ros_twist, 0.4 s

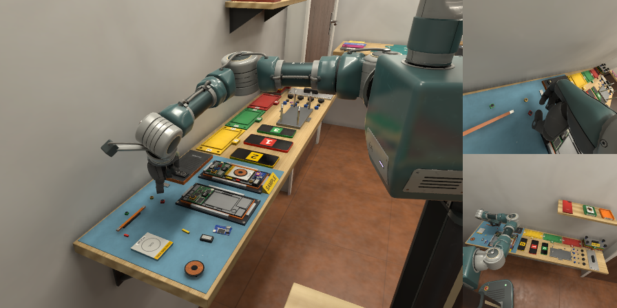R 576 -85 846, -1 0 -100, 31 -95 0, 4, tips 18 33 106, 18 61 108, 7 43 74, -10 40 66, -21 39 59. Base. Camera 332 595 1325, 8 -87 -48, -100 -9 0

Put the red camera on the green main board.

twist: {linear: {x: -0.003, y: 0.001, z: -0.066}, angular: {x: 0.01, y: 0.00, z: -0.50}}
gripper: {position: 0.004}
thumb: {thumb_x: 0.000, thumb_y: 0.000, thumb_z: 0.000}
index: {index_x: 0.000, index_y: 0.000, index_z: 0.000}
middle: {middle_x: 0.000, middle_y: 0.000, middle_z: 0.000}
ring: {ring_x: 0.000, ring_y: 0.000, ring_z: 0.000}
little: {little_x: 0.000, little_y: 0.000, little_z: 0.000}
cmd_vel: {linear: {x: 0.000, y: 0.000}, angular: {z: 0.000}}
